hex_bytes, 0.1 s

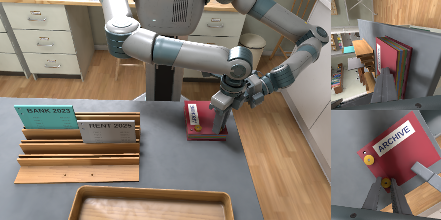R 212 622 548, 0 100 0, 67 0 74, 24. L 223 625 633, -86 40 -30, 37 91 16, 0. Base. Camera 1479, 3 71 71, 100 -5 0

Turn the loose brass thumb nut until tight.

800800800800801A73E18800800800800800800FFA800800800
